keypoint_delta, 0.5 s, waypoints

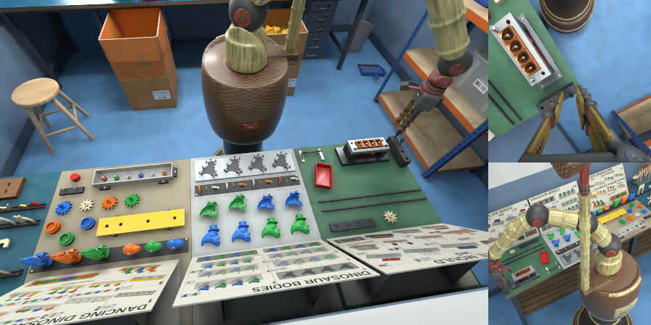R 627 687 649, -2 100 0, 36 1 93, 27. Base. Camera 800, 2 83 56, 100 -2 0

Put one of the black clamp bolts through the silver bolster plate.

R504531501502501502503500502 B500500500
